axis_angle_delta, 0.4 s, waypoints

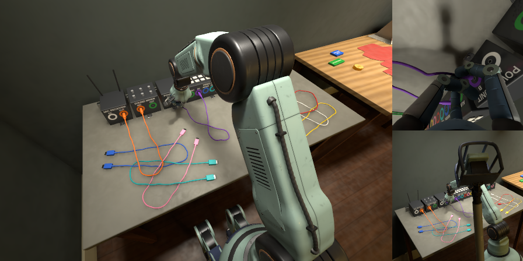R 611 16 45, 28 -1 -96, 96 -2 28, 14, tips 0 29 101, 8 -1 129, -8 -1 129. Base. Camera 48 180 589, 56 -25 -79, -40 -91 0

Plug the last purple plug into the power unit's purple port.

position: 0.8 -0.4 -0.5; rotation: -0.24 -0.70 0.68 0.7; gripper: 1.5; thumb: 0.0 0.0 0.1; index: -1.7 0.0 -1.2; middle: 1.7 0.0 -1.2
base: 0.0 0.0 0.0
